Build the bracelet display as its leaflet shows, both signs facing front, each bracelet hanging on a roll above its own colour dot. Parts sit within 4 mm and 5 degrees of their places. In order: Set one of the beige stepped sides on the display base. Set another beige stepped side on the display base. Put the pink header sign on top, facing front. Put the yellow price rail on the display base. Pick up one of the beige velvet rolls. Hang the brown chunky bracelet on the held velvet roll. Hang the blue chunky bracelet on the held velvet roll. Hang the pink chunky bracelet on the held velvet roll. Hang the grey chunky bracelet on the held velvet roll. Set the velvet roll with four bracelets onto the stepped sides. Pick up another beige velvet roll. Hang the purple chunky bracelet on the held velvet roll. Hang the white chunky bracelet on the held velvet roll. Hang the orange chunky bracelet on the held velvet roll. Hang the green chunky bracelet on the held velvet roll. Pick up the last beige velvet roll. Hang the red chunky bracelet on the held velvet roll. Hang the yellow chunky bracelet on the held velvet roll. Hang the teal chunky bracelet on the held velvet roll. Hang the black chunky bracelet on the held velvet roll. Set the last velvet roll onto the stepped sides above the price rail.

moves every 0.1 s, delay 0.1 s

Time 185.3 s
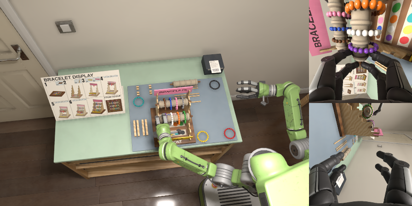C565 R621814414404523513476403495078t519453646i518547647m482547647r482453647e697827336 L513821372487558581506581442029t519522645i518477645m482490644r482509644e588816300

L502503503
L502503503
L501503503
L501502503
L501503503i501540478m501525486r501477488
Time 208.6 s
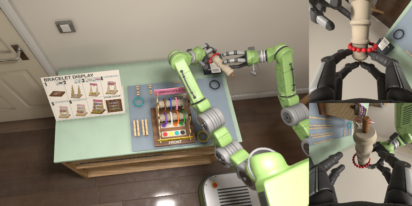C565 R598774433409540508460412474083t519451646i518550646m482550647r482450647e679794369 L575776446570551550461586468029t519521647i518476646m482489644r482508643e569772353

R520495455483499494500t500510500i500484499m500484499r500516499e506504490 Le499498502
R515502449480499493500t500500501i500499500m500499500r500501500
R509511448478500493500t500498500i500504500r500496500 Lr500487494
R503519448478500492500t500495500r500492500
R498528451478499491500i500504500
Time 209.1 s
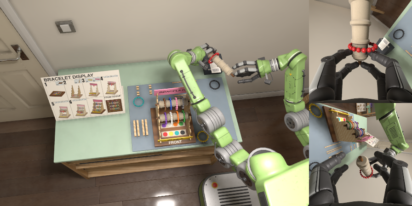C565 R607775408413549494450413505075t519454647i518545647m482545647r482455647e682798359 L575776446570550550461586468029t519521647i518476646m482489644r482508643e569772353

R493536455477499491500
R489543459477500491500
R485548464478500491500
R482550468479501491500
R481551472479501491500
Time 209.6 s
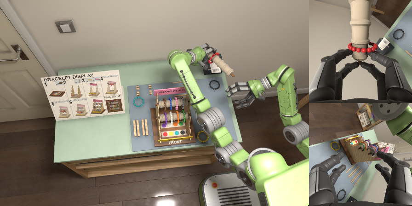C565 R602796386422556473438431537078t519453647i518547646m482547647r482453646e681807346 L575776446570551550461586468029t519521647i518476646m482490644r482508644e569772353

R480552474479501491500
R478552477479502491500
R477552478480502491500
R476553479480503491500
R476552481480503491500
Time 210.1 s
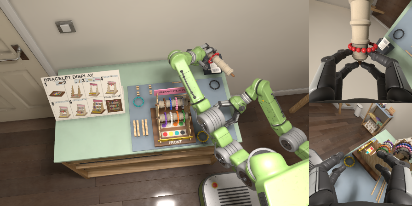C565 R591822374429555455431458559078t519453647i518547646m482547647r482453646e678812342 L575776446570551550461586468029t519521647i518476646m482490644r482508644e569772353

R476550482480503491500
R479544484482503492500
R482537487485504493500
R487526491489503495500
R492516494493502497500
